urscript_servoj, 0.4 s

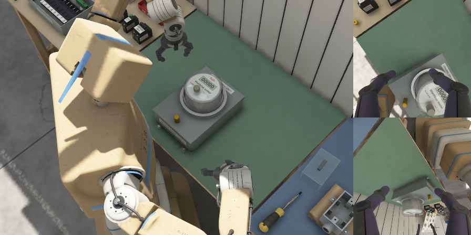R joints 108 51 -104 129 -51 12 2, 319 -147 201, 2 52 -85, -99 13 6, 96, tips 0 -56 146, 0 56 147. L joints 139 39 -122 140 -74 25 2, 270 312 232, -1 17 -98, 100 0 -1, 69, tips 0 43 146, 0 -43 147. Torso joints 535. Base. Camera 128 -659 1439, 6 51 -86, 97 -23 -6
servoj([1.8885, 0.8864, -1.8157, 2.2525, -0.8931, 0.2143, 0.0267]) # right
rq_move(61) # right
set_thumb([0.000, -0.056, 0.146]) # right
set_index([0.000, 0.056, 0.147]) # right
servoj([2.4249, 0.6762, -2.1297, 2.4367, -1.2877, 0.4419, 0.0312]) # left
rq_move(115) # left
set_thumb([0.000, 0.043, 0.146]) # left
set_index([0.000, -0.043, 0.147]) # left
set_torso([0.535])
set_base([0.000, 0.000, 0.0000])

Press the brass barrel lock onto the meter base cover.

halt
